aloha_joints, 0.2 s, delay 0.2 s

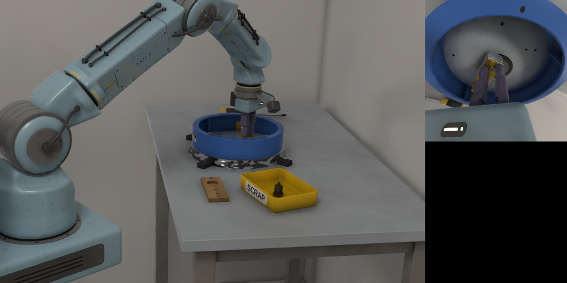R joints 5 54 24 74 -41 67 -97, 682 79 65, -1 0 -100, -98 -18 1, 13. Torso joints 460. Camera -506 -1114 609, 63 70 -32, 75 -66 3
[0.092, 0.937, 0.412, 1.289, -0.708, 1.174, -1.696, 0.18, 0.460]

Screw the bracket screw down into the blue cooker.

[0.169, 0.975, 0.561, 1.273, -0.868, 1.230, -2.485, 0.18, 0.460]
